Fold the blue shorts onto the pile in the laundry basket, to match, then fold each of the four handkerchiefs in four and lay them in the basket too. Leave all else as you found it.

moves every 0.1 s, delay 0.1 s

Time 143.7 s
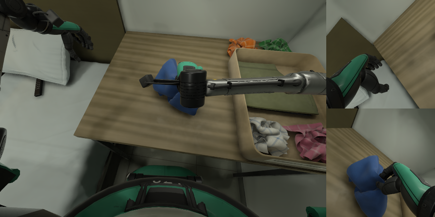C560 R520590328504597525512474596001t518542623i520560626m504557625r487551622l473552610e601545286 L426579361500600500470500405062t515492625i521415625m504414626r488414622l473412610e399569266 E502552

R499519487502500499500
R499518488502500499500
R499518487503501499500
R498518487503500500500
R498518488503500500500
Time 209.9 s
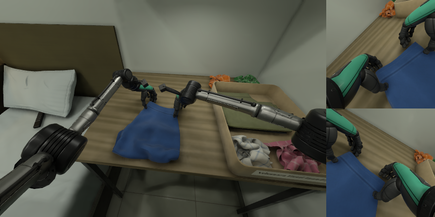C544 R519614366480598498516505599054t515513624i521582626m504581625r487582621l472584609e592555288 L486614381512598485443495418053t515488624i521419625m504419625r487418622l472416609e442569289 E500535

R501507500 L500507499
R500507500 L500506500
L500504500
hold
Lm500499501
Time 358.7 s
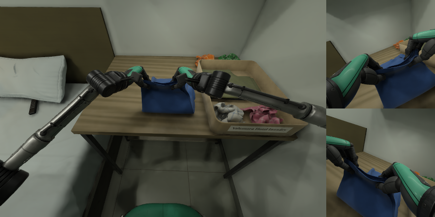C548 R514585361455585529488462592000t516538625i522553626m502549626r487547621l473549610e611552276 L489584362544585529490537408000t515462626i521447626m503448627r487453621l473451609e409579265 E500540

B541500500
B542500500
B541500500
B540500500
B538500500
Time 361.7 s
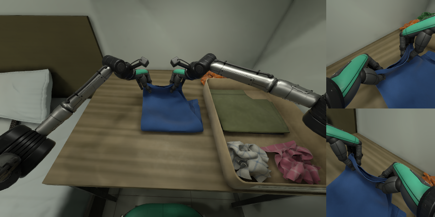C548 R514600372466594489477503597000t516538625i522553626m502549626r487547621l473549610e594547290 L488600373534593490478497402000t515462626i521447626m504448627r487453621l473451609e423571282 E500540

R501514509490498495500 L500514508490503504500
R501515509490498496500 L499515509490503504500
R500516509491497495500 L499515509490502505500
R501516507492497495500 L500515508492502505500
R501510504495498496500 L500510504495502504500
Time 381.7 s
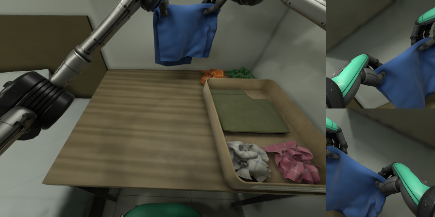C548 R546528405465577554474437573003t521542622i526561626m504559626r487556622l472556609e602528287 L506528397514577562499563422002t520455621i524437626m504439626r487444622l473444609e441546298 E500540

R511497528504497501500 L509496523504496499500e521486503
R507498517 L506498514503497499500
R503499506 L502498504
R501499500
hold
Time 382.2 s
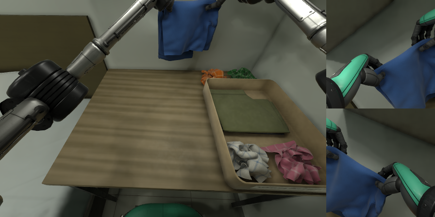C548 R549527417461574555472433569003t521543622i526561626m505559626r487555622l472555609e590529294 L510527406511574567503567426002t520455621i524437626m504439626r487444622l473444609e450541299 E500540

hold
B500499497
B501494486
B501488469
B501481452
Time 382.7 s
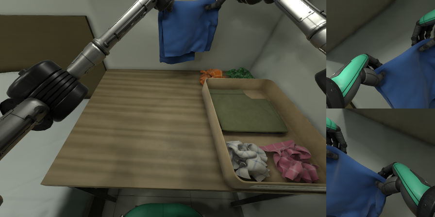C548 R549526417462574556471433569003t521543622i526561626m505559626r487555622l472555609e591530294 L510527406512573567504567426002t520455621i524437626m504439626r487444622l473444609e451541299 E500540

B500477441
B500475437
B500477440
L496497498 B501481450
B501487465
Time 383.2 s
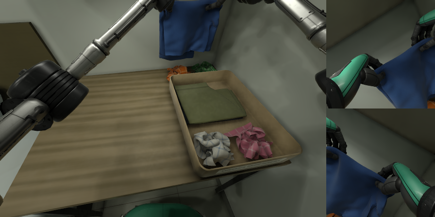C548 R549527417461574556472433569003t521543622i526561626m505559626r487555622l472555609e589530294 L510527406511574567503567426001t520455621i524437626m504439626r487444622l473444609e449541299 E500540

B501493483
hold
hold
hold
hold
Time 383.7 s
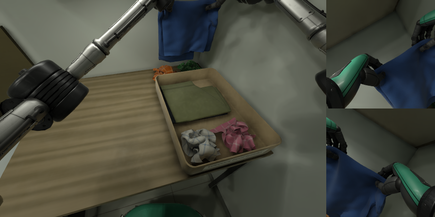C548 R549527417462574556472433569003t521543622i526561626m505559626r487555622l472555609e590530294 L510527407511573567503567426001t520455621i524437626m504440626r487445622l473444609e450541299 E500540

hold
R500499499 L500499499
R499499499
hold
hold
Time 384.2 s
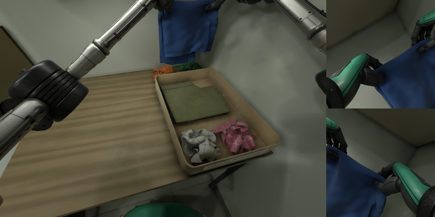C548 R549527417462574556472433569003t521543622i526561626m505559626r487555622l472555609e590530294 L510527406511573567503567426001t520455621i524437626m504440626r487445622l473444609e450541299 E500540

hold
hold
hold
hold
hold
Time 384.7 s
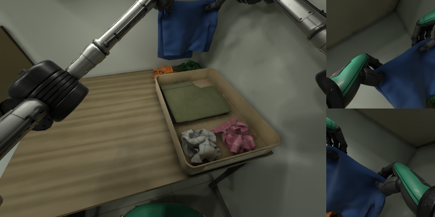C548 R549527417462574556472433569003t521543622i526561626m505559626r487555622l472555609e590530294 L510527407511573567503567426001t520455621i524437626m504440626r487445622l473444609e450541299 E500540

L500499499
hold
hold
hold
hold
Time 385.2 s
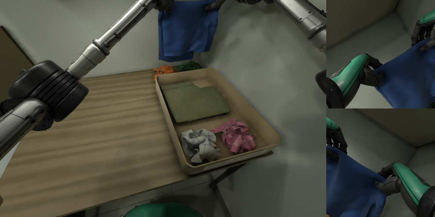C548 R549527417462574556472433569003t521543622i526561626m505559626r487555622l472555609e590530294 L510527407511573567503567426001t520455621i524437626m504440626r487445622l473444609e450541299 E500540

hold
hold
hold
hold
hold
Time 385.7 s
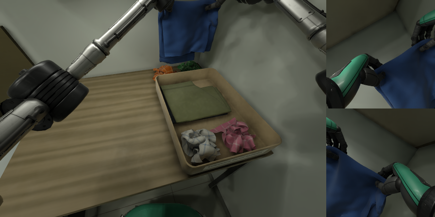C548 R549527417462574556472433569003t521543622i526561626m505559626r487555622l472555609e590530294 L510527407511573567503567426001t520455621i524437626m504440626r487445622l473444609e450541299 E500540

hold
hold
hold
hold
hold
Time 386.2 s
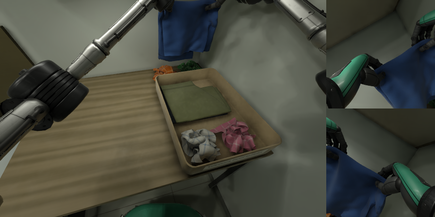C548 R549527417462574556472433569003t521543622i526561626m505559626r487555622l472555609e590530294 L510527407511573567503567426001t520455621i524437626m504440626r487445622l473444609e450541299 E500540

hold
hold
hold
hold
hold
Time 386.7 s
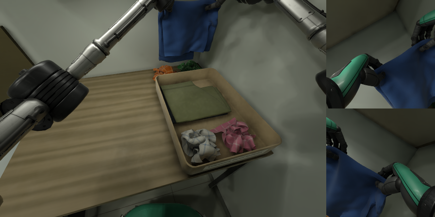C548 R549527417462574556472433569003t521543622i526561626m505559626r487555622l472555609e590530294 L510527407511573567503567426001t520455621i524437626m504440626r487445622l473444609e450541299 E500540

hold
hold
hold
hold
hold
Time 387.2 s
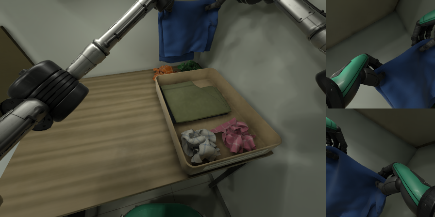C548 R549527417462574556472433569003t521543622i526561626m505559626r487555622l472555609e590530294 L510527407511573567503567426001t520455621i524437626m504440626r487445622l473444609e450541299 E500540

hold
hold
hold
hold
Re496507502
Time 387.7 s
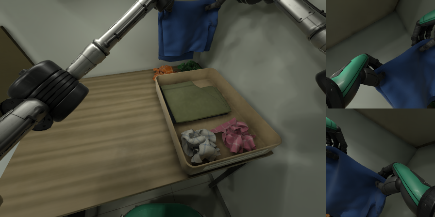C548 R549527417462574556472433569003t521543622i526561626m505559626r487555622l472555609e590530294 L510527407511573567503567426001t520455621i524437626m504440626r487445622l473444609e450541299 E500540

Re494512503
Re493513503
Re492512503
Re491510504
Re490510503
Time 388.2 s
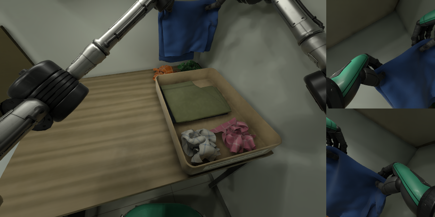C548 R549527417462574556472433569003t521543622i526561626m505559626r487555622l472555609e587535295 L510527406511573567503567426001t520455621i524437626m504440626r487445622l473444609e450541299 E500540

Re489510503
hold
hold
hold
hold
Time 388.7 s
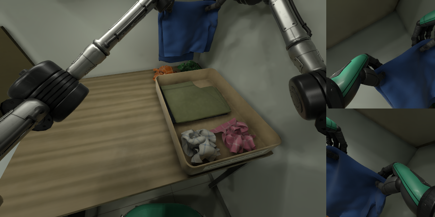C548 R549527417462574556472433569003t521543622i526561626m505559626r487555622l472555609e583539296 L510527407511573567503567426001t520455621i524437626m504440626r487445622l473444609e450541299 E500540

hold
hold
hold
hold
hold
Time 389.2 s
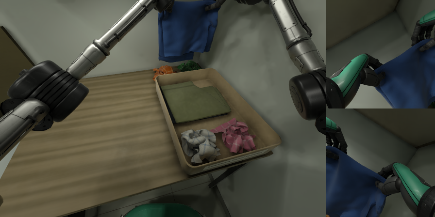C548 R549527417462574556472433569003t521543622i526561626m505559626r487555622l472555609e583538296 L510527407511573567503567426001t520455621i524437626m504440626r487445622l473444609e450541299 E500540

hold
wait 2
R499504502 L498504502
R498509504 L497508504
R498512505500499500500 L496511505
R499513505 L496512504500499501500
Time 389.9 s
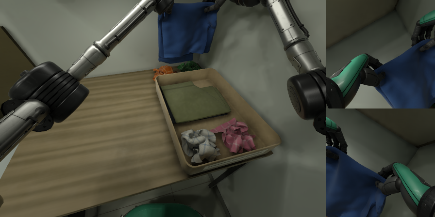C548 R549529418462574556472433569003t521543622i526561626m505559626r487555622l472555609e582539297 L509529408511573567503567426001t520455621i524437626m504440626r487445622l473444609e450542299 E500540

R499516503 L497516503
R500520501 L499519501500500500500
R501522501 L499522500
R501522500 L499522500
R501520497 L500520497
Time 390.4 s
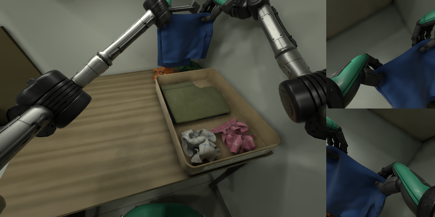C548 R548538420461574555471433569003t521543622i526561626m505559626r487555622l472555609e580542297 L509538409511574567503567426001t520455621i524437626m504440626r487445622l473444609e449547298 E500540

R502517494499500499500 L501517494
R503515492 L501515492499500500500
R503515492 L501514492
R503515491499500500500 L502514491498500500500
R503514489498500499500 L502514489e494507498
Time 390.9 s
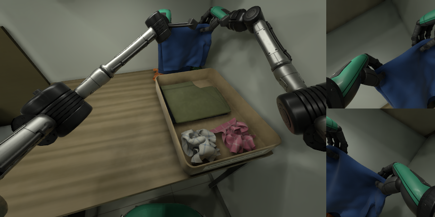C548 R549548417462574555471434569003t521543622i526561626m505559626r487555622l472555609e583550294 L509548407511574566503566425001t520455621i524437626m504440626r487445622l473444609e448553297 E500540

R503514488 L502514488498500500500e493508498
R503514488499500499500 L502513488e494509497
R504515488498500500500 L502513489498500500500
R503512489498500500500 L502512490
R502508493 L501508493
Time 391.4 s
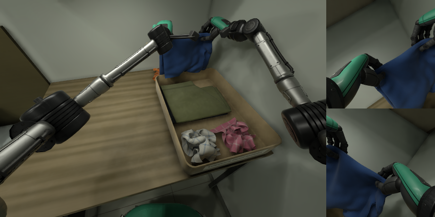C548 R550556412462576553470436571003t521543622i526561626m505559626r487555622l472555609e589557290 L511556401511576564503564423001t520455621i524437626m504440626r487445622l473444609e445557295 E500540

R501503497
hold
hold
hold
hold
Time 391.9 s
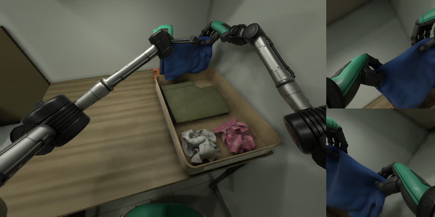C548 R551558410463577552470437572003t521543622i526561626m505559626r487555622l472555609e590558288 L511558400510577563503563423001t520455621i524437626m504440626r487445622l473444609e445559294 E500540

hold
hold
hold
hold
hold
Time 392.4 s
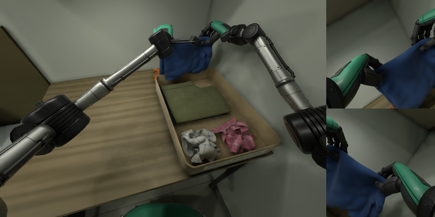C548 R551558410462577552470437572003t521543622i526561626m505559626r487555622l472555609e590558288 L511558400510577563503563423001t520455621i524437626m504440626r487445622l473444609e445559294 E500540

hold
Re497503500
Re490508501
Re484511502
Re481511502
Re480510503
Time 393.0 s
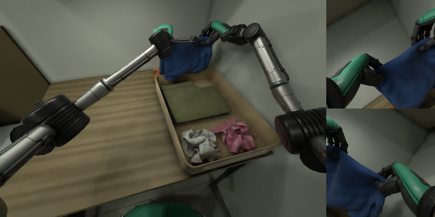C548 R551558410462577552470437572003t521543622i526561626m505559626r487555622l472555609e586561289 L511558400510577563503563423001t520455621i524437626m504440626r487445622l473444609e445559294 E500540

Re480509503
Re479507503
Re482505503
hold
hold
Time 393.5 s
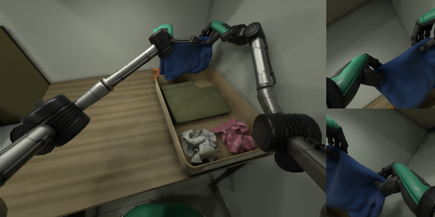C548 R551558410462577552470437572003t521543622i526561626m505559626r487555622l472555609e576565290 L511558400511577563503563423001t520455621i524437626m504440626r487445622l473444609e445559294 E500540

hold
hold
hold
R501504493499500499500 L501505493499500499500
R503511486 L502511487498500499500
R504515483498500499500 L503514483497500500500
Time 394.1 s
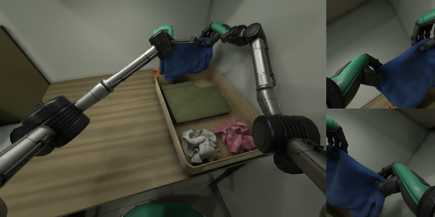C548 R551560408463578551470438572003t521543622i526561626m505559626r487555622l472555609e576566290 L512560398511578562504562422001t520455621i524437626m504440626r487445622l473444609e445559294 E500540

R505514483498500499500 L504514483
R505512481497500499500 L505512481497500500500
R505511478496500498500 L505511479495499500500
R506509477495500498500 L505509477495500500500m500511495r500502500e496505496
R506509477495500498500 L506509477495500500500e495505496
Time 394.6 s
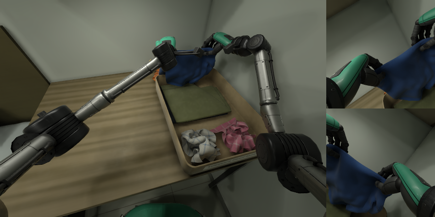C548 R554567398465581547468443576003t521542623i526561626m505559626r487555622l472555609e579576282 L514567388511581557504557418002t520455621i524437626m504440626r487445622l473444609e443565291 E500540

R505508478496499499500 L505508479496500500500
R505509480497499499500 L505509480496500499500t500474486
R504508481497500499500 L505508481497500499500
R504509480497500498500 L504509481497500500500
R504509480496500498500 L504509480497500500500i496525490m501511495
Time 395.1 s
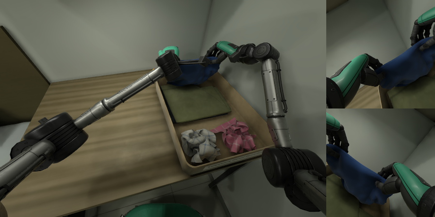C548 R557573388467585542467448579003t521542623i526561626m505559626r487555622l472555609e583582275 L517572377512585552504552415001t520455621i524437626m504440626r487445622l473444609e441569289 E500540

R504509480496499499500 L505508480496500500500l500501500
R504510481496499499500 L505511481496500500500
R504512482497500499500m500489495 L505512483496500500500t500473485
R504514482496500498500 L504514483496500500500e499505497
R504514482496500498500 L504513483496500500500
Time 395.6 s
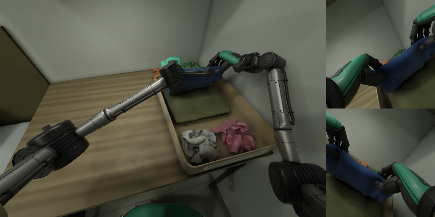C548 R559579378469588537466454582003t521542623i526561626m505559625r487555622l472555609e587586268 L520579368512588546504546411001t520455621i524437627m504440626r487445622l473445609e441573286 E500540

R504514483496499499500 L504513483496500500500
R504513484496499499500 L504513484496500500500r500502499
R502507490 L503508489
R500502496
Lm500511495
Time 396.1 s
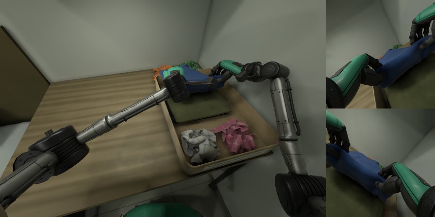C548 R561585371471590532464459584003t521542623i526561626m505559625r487555622l472555609e589589262 L521585361512590541504541409001t520455621i524437627m504440626r487445622l473445609e441576284 E500540

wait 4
L500499499
hold
hold
hold
R502506493498500499500 L501506493498500500500
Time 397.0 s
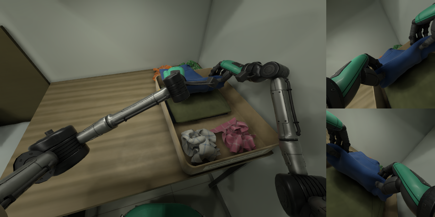C548 R561585371471590532464459584003t521542623i526561626m505559625r487555622l472555609e589589261 L522585360512590541504541409001t520455621i523437627m504440626r487446622l473445609e441576284 E500540

R503513487497500498500 L502513487496500499500
R503517485496500498500e500507487 L503516484496500499500
R503516485496500499500 L503515485496500500500m501511495
R503516485496500499500 L503516485496500500500
R503516485496500498500 L503516485496500500500
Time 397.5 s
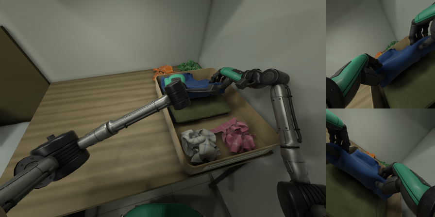C548 R562591365473592527464464586003t521542623i526561626m505559625r487555622l472555609e590592257 L523591355512592536504536407001t520455621i523437627m504441625r487446622l473445609e441579282 E500540

R503515485496500498500t500532482 L503516486496500500500
R503515486497500498500i494477490 L503515486496500500500e499504496
R503515486497500498500 L503514486496500500500i496525490
R502514487496500499500i492478491 L502514487497500500500
R503511488497500499500i488482492r500496499l500499500 L502511488497500500500i499526490
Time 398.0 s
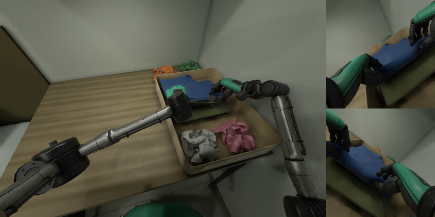C548 R564600358476595522463470588003t520541623i532557625m505560626r487556622l472555609e591594249 L525600347512595530504529404001t519455621i521437626m504441625r487446622l473445609e441582279 E500540

R503508490t500534482i490480492 L502508490
R504507491499500499500i496476490m500489495 L501507490
R504506492t503532482 L501506491499499500500
R503504494r502494497 L500503494
R501502497499500500500t501534481i491479491m501488495 L500501498499500500500
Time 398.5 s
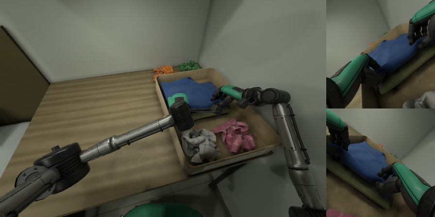C548 R565605352477595519462473589003t519541624i528559626m504559626r487555622l472554609e592595244 L526604342513595527504527404000t520455621i515438626m504442625r487446622l473445609e442584277 E500540

hold
R501501500i493477490r500495498 L499501500
hold
hold
Lm501510495
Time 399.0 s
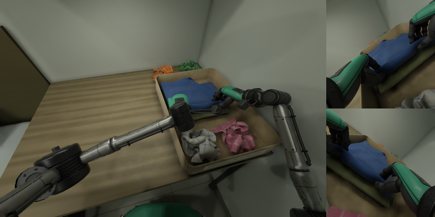C548 R565605352477595519462474589003t522541624i524560626m505558625r487553621l472554609e592595244 L526605341513596526504526404000t520455621i515438626m504442625r487446622l473445609e442585277 E500540

Rl500499500
Ri493478490 Li504524490
R500500499t496525488i493483493m500492496r501499499l500501500 L500500499t499482492i504521493m501508497r501500500l499499500
R500500498499500499500t493507497i494492497m499497499r500504500l500506500 Lt496500500i504511497m500501499r500495500l499494500
R501499498t492493501i496500499m499502500r500508500l500508500 L500499498499500500500t495511503i504503499m500498500r500493500l500494500
Ri499498499m499501500r500506501 Lt494511502i503501499l500494500
R501498499499500500500t494490500i499504499m500506500r500509500l500508500 L501498498499500500500t494513501i503497499m500495500r500494500l500493500
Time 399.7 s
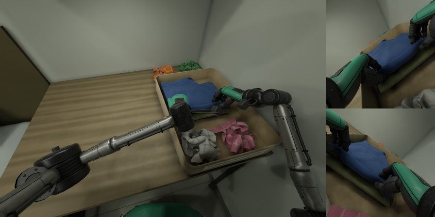C548 R566605351478596518462475589006t519538624i522560626m504559626r487557621l473558609e593595244 L526605341513596526504525403005t519460623i518439626m504441625r487442622l472441609e442585276 E500540

R501498498t496495499i499501499m500502499r500502500l500503500 Lt496507500i503499499m500497500r500498500l500497500
R500498498499500500500t497491499i499507499m500508499r500506500l500507500 L501498498499500500500t497510500i502494500m500492500r500494500l500493500
R500499497t500497500i500503500m500502500r500502500l500502500 L501498497t500503500i501497500m500497500r500497500l500497500
R500499497499500499500t501494500i500507500m500507500r500507500l500508500 L501498497499500500500t501504500i499493500m500494500r500493500l500493500
R501499497t502498501m500503501l500505500 L501499497498500500500t502500500i499497500m500498500r500496500l500497500
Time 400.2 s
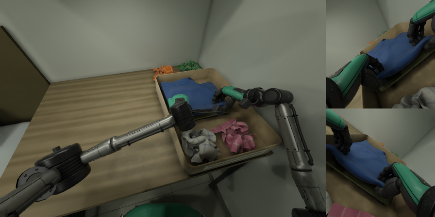C548 R566604350478596516462476589024t513526624i520565625m504566625r487565621l473567609e593595244 L526604340512596524504524403026t513475625i522435625m504433625r487434622l473432609e442585276 E500540

R501499497499500500500t501494500i500507500m500507500r500508500l500508500 L501499497t501504500i499493500m500494500r500493500l500493500
R501499497498500500500t501498500i500503500m500503500r500503500l500503500 L501499497499500500500t501502500i500497500m500498500r500497500l500497500
R500499497t500494500i500506501m500507500r500507500l500506500 L501499497499500500500t500506500i500493500m500493500r500493500l500493500
R500497497499500499500t500498500i500502500m500502500r500502500l500502500 L500497497t500502500i500498500m500498500r500498500l500498500
R500489498t500495500i500505500m500505500r500505500l500505500 L500489498t500505500i500496500m500495500r500495500l500495500
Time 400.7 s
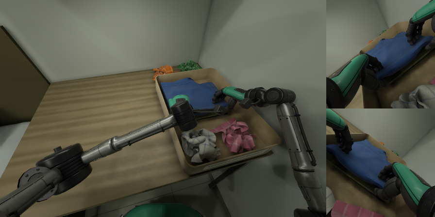C548 R566604349479597514462478590036t515522624i521572625m504572625r487573621l473575609e594594244 L527604338513597522504522402035t515478624i521428625m504428625r487427622l473425609e443585276 E500540

R500480499t500498500i500502500m500501500r500501500l500502500 L500480499t500502500m500498500r500498500l500498500
R500476500t500497500i500503500m500503500r500503500l500503500 L500476500t500504500i500497500m500497500r500497500l500497500e503491509
R500475501t500498500 L500475501
R498471503501500501500 L498471503501500500500
R496466505503500501500 L497467505502500500500
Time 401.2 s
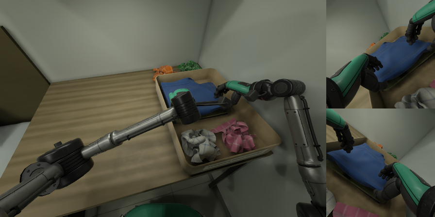C548 R567595348479597514462479590045t515517624i521577625m504577625r487578621l473580609e596592247 L527594338513597522504522402045t514484624i521423625m504423625r487422622l473420609e444582279 E500540

R496464506503500501500e499494518 L496465506503500500500
R497465506503500501500 L496464506503500500500
R497465506503500502500 L496465506503500500500
R497468506 L497468506503500500500e503485511
R498480503501500501500 L498480503
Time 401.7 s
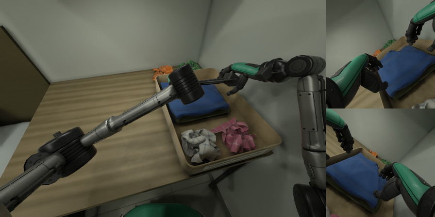C548 R565577351477596519462474589046t515516624i521577625m504578625r487578621l473580609e596588256 L525576341513596526504526404046t514484624i521423625m504423625r487422622l473420609e446576284 E500540

R499493501
hold
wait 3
L500500500
R500500500 L500501500
hold
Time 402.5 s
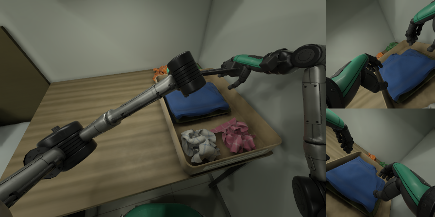C548 R564572352476595519463473589046t515516624i521577625m504578625r487578621l473580609e597587259 L524571342513595528504527404046t514484624i521423625m504423625r487422622l473420609e446574286 E500540

hold
R499500499 L497499500
R492499493500502500500i500501500l500501500 L482499497500502500500i500499500m500499500l500499500
R483498487499504500500t500499500m500501500r500501500 L466498493499504500500r500499500
R478497483499504499500 L457498491498506500500
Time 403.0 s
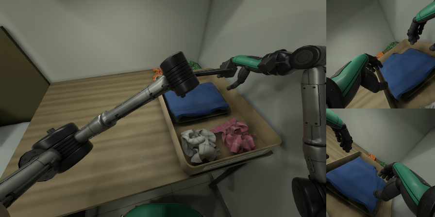C548 R562572350477595520464473589047t515516624i521578625m504578625r487578621l473580609e596587258 L519572341513595527502527404047t514484624i521422625m504422625r487422622l473420609e443575285 E500540

R478497483498504499500t500498500i500501500l500501500 L456497491498506500500t501501500i500499500m500499500l500499500
R479498484498504499500r500501500 L458498492498506501500e459501485
R480498484498504500500i500501500m500501500 L459498492498505501500r500499500l500499500e459498483
R480498484499504500500 L458498492498505501500t500501500
R479497483499504499500i500501500r500501500l500501500 L457497492498506500500t500501500i500499500m500499500r500499500l500499500
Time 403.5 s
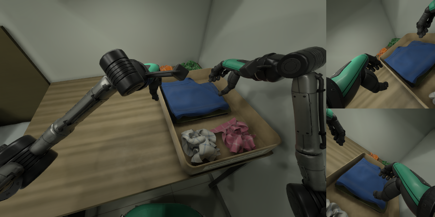C548 R551571342479596519471476593050t515514624i521579625m504579625r487579621l473581609e594590256 L497570336515596523493524403049t515485624i521421625m504421625r487421622l473418609e422577277 E500540

R479497483498503499500 L457498492498506500500
R479498483498503500500t500499500i500501500m500501500r500501500l500501500 L457498492498505500500t500501500i500499500m500499500r500499500l500499500
R479498484498504500500 L458498492498505500500
R481498485498504499500 L461498492498505500500
R488498491 L475498495499504501500
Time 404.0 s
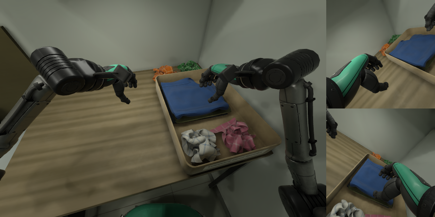C548 R540570333481597518478478595051t514514624i521580625m504580625r487580621l473583609e591591256 L475569332518597518482522404051t515486624i521420625m504420625r487420622l473417609e402574262 E500540

hold
L500500501500500500500
R501500500
hold
hold
